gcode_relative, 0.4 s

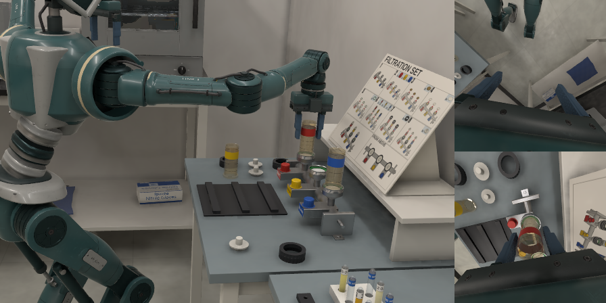R 544 -462 921, 0 0 -100, 79 -61 0, 51. L 308 185 1120, 0 0 -100, 0 100 0, 110. Base. Camera -724 -1324 1391, 69 64 -33, 69 -72 5

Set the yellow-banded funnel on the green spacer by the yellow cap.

T1 G91 G1 X0.0 Y0.0 Z4.9 A0.0 B0.0 C0.0 S60.1
